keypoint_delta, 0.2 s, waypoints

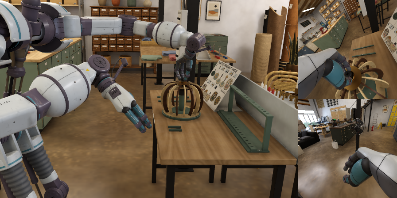R -11 374 951, 57 81 13, 23 0 -97, 15, tips 21 40 154, 33 75 155, 9 75 155. L 212 384 1745, -1 100 0, 53 0 -85, 20, tips 21 -37 153, 34 -77 155, 9 -78 154. Base. Camera 1437, 1 29 96, 100 -2 0

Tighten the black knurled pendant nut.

R500500500501500496499500504t500500500i500500500 L499500500494500512510500487t501493499i499505499m500502499 B500500500
